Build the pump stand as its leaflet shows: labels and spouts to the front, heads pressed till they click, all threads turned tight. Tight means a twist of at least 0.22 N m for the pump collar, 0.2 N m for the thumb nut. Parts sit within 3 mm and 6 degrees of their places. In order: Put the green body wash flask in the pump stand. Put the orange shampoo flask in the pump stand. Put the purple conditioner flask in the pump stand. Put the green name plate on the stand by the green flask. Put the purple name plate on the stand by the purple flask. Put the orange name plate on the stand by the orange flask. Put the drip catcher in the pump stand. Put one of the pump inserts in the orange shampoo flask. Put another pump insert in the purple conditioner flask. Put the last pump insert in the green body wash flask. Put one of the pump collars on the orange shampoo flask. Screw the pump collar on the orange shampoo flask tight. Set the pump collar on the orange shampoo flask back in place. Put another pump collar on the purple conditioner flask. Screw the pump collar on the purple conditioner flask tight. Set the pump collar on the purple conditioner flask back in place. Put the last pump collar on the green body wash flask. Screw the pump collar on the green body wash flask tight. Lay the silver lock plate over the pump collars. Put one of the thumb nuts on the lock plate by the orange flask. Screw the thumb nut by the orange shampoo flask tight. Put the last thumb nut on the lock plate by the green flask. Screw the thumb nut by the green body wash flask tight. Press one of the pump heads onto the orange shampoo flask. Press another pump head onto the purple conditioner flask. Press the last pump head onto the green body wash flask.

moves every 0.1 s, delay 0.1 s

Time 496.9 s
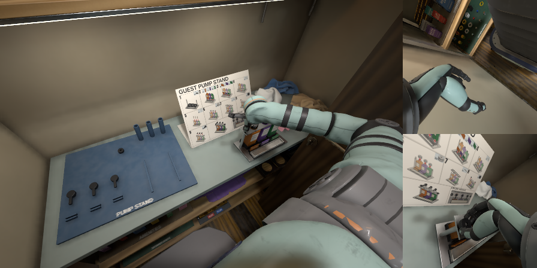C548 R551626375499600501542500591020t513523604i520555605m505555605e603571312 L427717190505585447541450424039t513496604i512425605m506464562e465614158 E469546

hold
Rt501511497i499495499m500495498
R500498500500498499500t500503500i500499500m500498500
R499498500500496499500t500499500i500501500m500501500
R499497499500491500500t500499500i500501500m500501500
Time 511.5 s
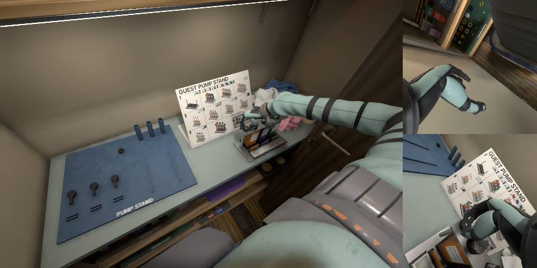C548 R551626375499600500424499565019t510523604i521554605m505556605e610557306 L427718190505585447541450424039t513496604i512425605m506464562e464614159 E469546

R500498500500509500500
R500498500500516500500
R500498500500519500500
R500498500500519500500t509517494m499491496
R500498501500512499500
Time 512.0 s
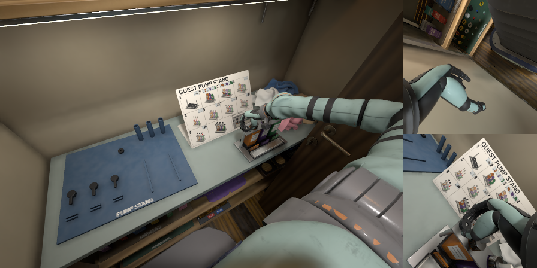C548 R552626375499600500441499581019t508524604i522554605m506556605e611553306 L427718190505585447541450424039t513496604i512425605m506464562e465614159 E469546

Rt512517495
R499498499500501500500
hold
Rt511517494i497489496
R499498499500502500500
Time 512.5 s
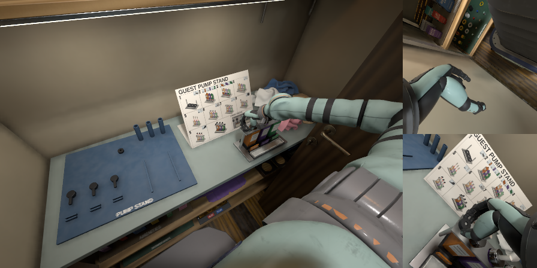C548 R551626375499600500447499585019t513523604i522554606m505555604e610554306 L427718190505585447541450424039t513496604i512425605m506464562e464614159 E469546

R499498499500509500500
R499498500500516500500
R499498500500519500500
R499498500500519499500
R500498500500512499500
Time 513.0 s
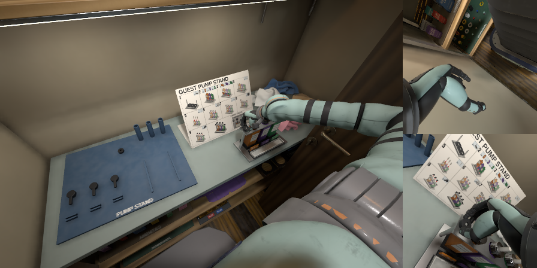C548 R551626375499600500467500594018t515524604i521553605m505556605e610558306 L427718190505585447541450424039t513496604i512425605m506464562e465614159 E469546

Rt502516495i497491497
R502498501501501500500
hold
Rt501516495
Rt500512497i498494498m500493498
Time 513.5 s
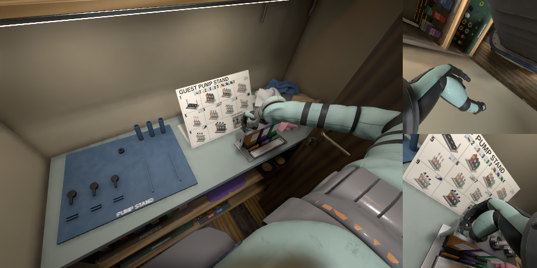C548 R551626375500600501474499597018t516524604i520553605m505556605e611559306 L428718190505585447541450424039t513496604i512425605m506464562e465614159 E469546

Rt500504499i499498499m500498499
R502498500499499500500t501500500i500501500m500501500
R502499500499496500500t501499500i500501500m500501500
R502499500500491499500t500498500i500501500m500501500
R501499499500478499500t500498500i500502500m500502500
R500500499499465500500t500497500i500502500m500503500e499484503
